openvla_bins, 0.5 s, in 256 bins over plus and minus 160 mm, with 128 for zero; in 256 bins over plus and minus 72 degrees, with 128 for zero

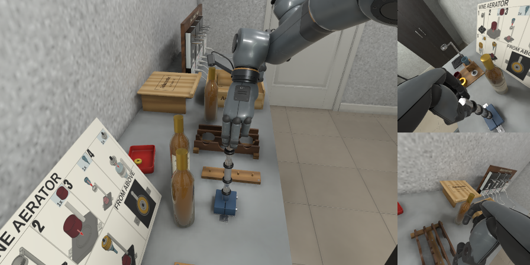R 164 -178 920, -24 88 42, -45 -48 75, 23, tips 17 19 108, 26 74 109, 6 44 75, -13 40 66. L 77 14 677, -2 79 61, 19 -59 78, 11, tips 16 -33 123, 25 -60 125, 6 -60 124, -14 -43 56. Camera 616, 1 -84 -54

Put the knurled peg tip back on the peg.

128 128 128 128 128 128 62 128 128 128 128 128 128 128 128 128 128 128 128 128 128 128 128 128 128 0 128 121 125 128 131 126 128 131 127 128 128 129
